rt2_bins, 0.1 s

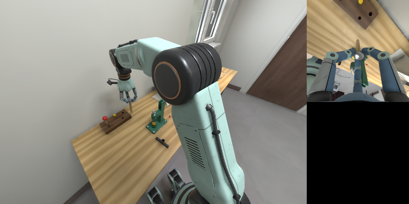R 518 10 232, 2 0 -100, 32 -95 1, 19, tips 0 -16 146, 17 9 147, -16 9 146. Base. Head -35 42. Camera 52 162 640, 60 -43 -67, -58 -82 0

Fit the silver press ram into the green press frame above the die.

0 116 118 140 128 127 121 247 128 128 128 128 128 128 128 128 128 128 128 128 128 128
